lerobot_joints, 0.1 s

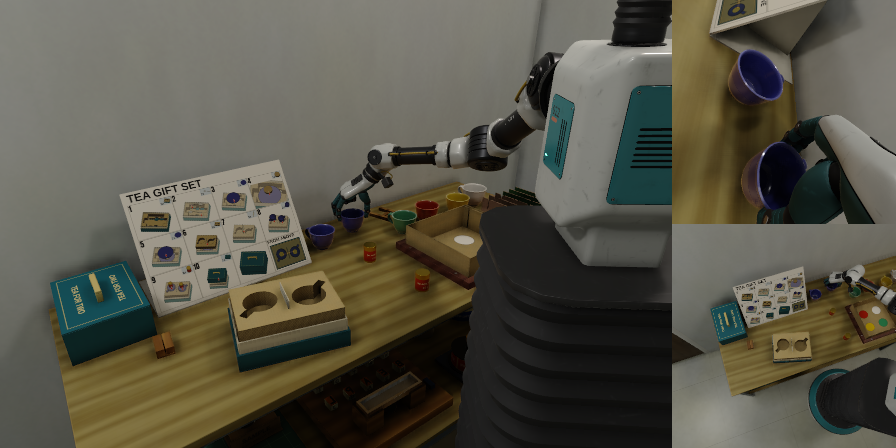R joints 8 53 63 67 -45 -43, 420 -641 61, 4 -21 -98, 98 19 0, 68, tips 16 6 124, 24 88 125, 6 90 125, -9 41 57, -21 40 52. Torso joints 437. Base. Camera 325 694 673, 10 -90 -43, -99 -10 -3
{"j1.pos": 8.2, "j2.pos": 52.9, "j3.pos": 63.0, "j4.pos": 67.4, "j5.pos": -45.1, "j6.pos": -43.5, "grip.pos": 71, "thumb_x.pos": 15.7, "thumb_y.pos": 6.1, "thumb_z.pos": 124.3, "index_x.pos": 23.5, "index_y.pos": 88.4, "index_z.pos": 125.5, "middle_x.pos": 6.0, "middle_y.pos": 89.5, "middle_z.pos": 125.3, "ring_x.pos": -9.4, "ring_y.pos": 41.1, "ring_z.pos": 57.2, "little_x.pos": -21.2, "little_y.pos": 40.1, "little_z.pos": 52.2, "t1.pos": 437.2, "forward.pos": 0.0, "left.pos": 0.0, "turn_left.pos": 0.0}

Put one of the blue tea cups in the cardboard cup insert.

{"j1.pos": 7.1, "j2.pos": 56.2, "j3.pos": 66.0, "j4.pos": 71.3, "j5.pos": -47.3, "j6.pos": -44.5, "grip.pos": 56, "thumb_x.pos": 16.4, "thumb_y.pos": 25.5, "thumb_z.pos": 123.2, "index_x.pos": 22.6, "index_y.pos": 78.1, "index_z.pos": 125.4, "middle_x.pos": 6.1, "middle_y.pos": 78.3, "middle_z.pos": 124.2, "ring_x.pos": -10.4, "ring_y.pos": 42.0, "ring_z.pos": 56.4, "little_x.pos": -21.0, "little_y.pos": 40.6, "little_z.pos": 51.7, "t1.pos": 437.3, "forward.pos": -0.1, "left.pos": 0.0, "turn_left.pos": 0.0}
